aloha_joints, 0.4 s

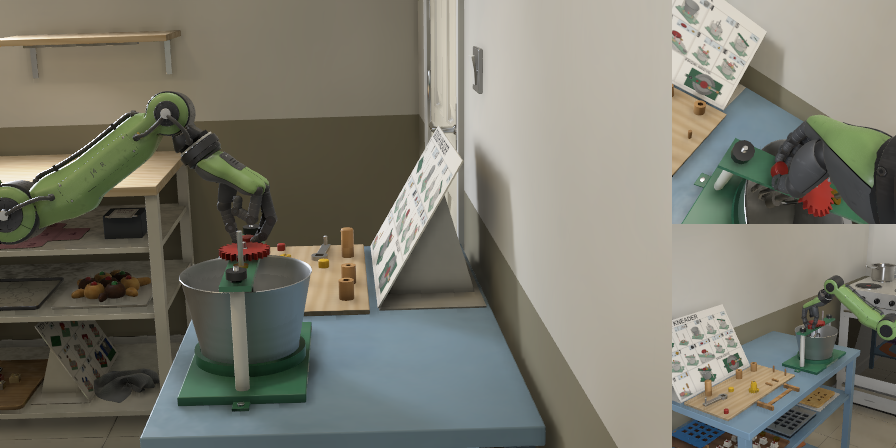R joints 49 11 77 -90 11, 691 -270 188, 0 -1 -100, 95 -30 0, 15, tips 16 31 124, 24 61 126, 7 61 125, -10 43 56. Torso joints 697. Base. Camera 630 -1765 571, 13 96 -24, 99 -14 -3
[0.850, 0.191, 1.340, -1.562, 0.200, 0.16, 0.016, 0.031, 0.124, 0.024, 0.061, 0.126, 0.007, 0.061, 0.125, -0.010, 0.043, 0.056, 0.697, 0.000, 0.000, 0.000]

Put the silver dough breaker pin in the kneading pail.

[0.851, 0.191, 1.337, -1.561, 0.200, 0.18, 0.016, 0.029, 0.124, 0.024, 0.063, 0.126, 0.007, 0.062, 0.125, -0.010, 0.042, 0.056, 0.697, 0.000, 0.000, 0.000]
